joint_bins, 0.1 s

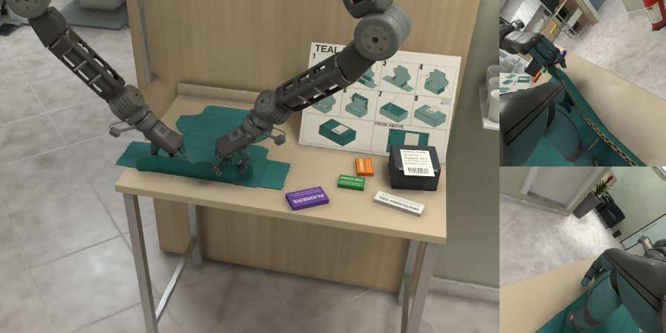R joints -3 40 -85 90 56 -23 -94, -9 -80 853, 13 16 -98, -64 77 4, 31, tips 18 13 125, 16 76 124, 6 43 71, -10 40 64. L joints -31 30 -51 79 77 -5 -116, 2 105 812, 22 0 -98, 2 100 0, 74, tips 15 13 123, 14 -107 123, 6 -44 74, -10 -40 66. Torso joints 688. Base. Camera -1166 -656 1807, 74 33 -59, 40 -92 -1

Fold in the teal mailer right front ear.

137 125 119 124 152 125 101 46 128 128 128 128 128 127 128 128 127 128 128 127 128 128 128 128 128 128 128 155 128 128 128 128 128 128 128 128 128 128 128 128 128 128 128 128
